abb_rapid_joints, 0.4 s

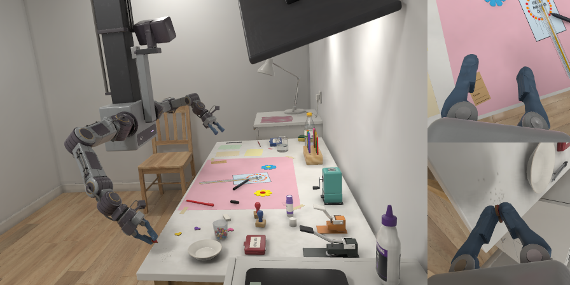R joints 57 102 75 75 -3 -27 -3, 293 -630 54, 71 1 -70, 70 2 71, 2. L joints 145 94 45 132 56 7 103, 383 298 196, 64 -30 -71, -42 -91 0, 50. Torso joints 423. Base. Camera 711 -1605 612, -18 95 -24, 98 16 -9
T_ROB_R: MoveAbsJ [57.4,101.8,74.8,74.6,-3.1,-27.4,-2.6], vmax, fine, tool0;
T_ROB_R: g_MoveTo 1.9;
T_ROB_L: MoveAbsJ [145.5,94.0,45.0,131.7,56.5,6.6,102.9], vmax, fine, tool0;
T_ROB_L: g_MoveTo 49.5;
Set_torso [422.6];
Set_base [0.0,0.0,0.0];

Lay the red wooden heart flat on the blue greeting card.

T_ROB_R: MoveAbsJ [55.0,103.5,85.0,98.2,5.5,-8.6,-5.5], vmax, fine, tool0;
T_ROB_R: g_MoveTo 0.0;
T_ROB_L: MoveAbsJ [145.4,94.1,44.9,131.7,56.3,6.7,102.7], vmax, fine, tool0;
Set_torso [423.6];
Set_base [0.1,-0.1,0.0];
